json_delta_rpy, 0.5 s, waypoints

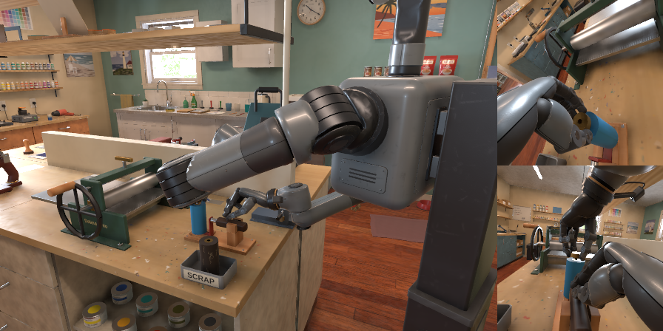R 457 156 104, 39 62 -68, 86 1 51, 0, tips 16 40 123, 24 49 125, 6 50 124, -13 41 62. L 560 198 140, 0 0 -100, -53 -85 0, 26, tips 17 -26 123, 25 -68 124, 6 -69 124, -13 -40 66. Base. Camera -234 692 529, 71 -64 -29, -67 -74 -1

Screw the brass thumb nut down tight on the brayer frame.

{"right": {"position": {"x": 1.4, "y": -0.1, "z": -11.4}, "rotation": {"roll": -0.4, "pitch": 1.0, "yaw": -0.1}, "thumb": {"thumb_x": 1.4, "thumb_y": 6.6, "thumb_z": -1.9}, "index": {"index_x": 0.1, "index_y": -2.5, "index_z": -1.5}, "middle": {"middle_x": 0.0, "middle_y": -4.8, "middle_z": -1.5}, "ring": {"ring_x": 0.0, "ring_y": 0.0, "ring_z": 0.1}}, "left": {"position": {"x": 1.9, "y": 0.0, "z": -1.6}, "rotation": {"roll": -0.4, "pitch": 0.2, "yaw": -39.8}, "grip": 0.10, "thumb": {"thumb_x": 1.1, "thumb_y": -15.5, "thumb_z": -4.1}, "index": {"index_x": -1.0, "index_y": 8.1, "index_z": -2.2}, "middle": {"middle_x": 0.0, "middle_y": 7.3, "middle_z": -2.1}, "ring": {"ring_x": -0.1, "ring_y": 0.0, "ring_z": -5.5}}, "base": {"forward": 0.1, "left": 0.0, "turn_left": 0.0}}
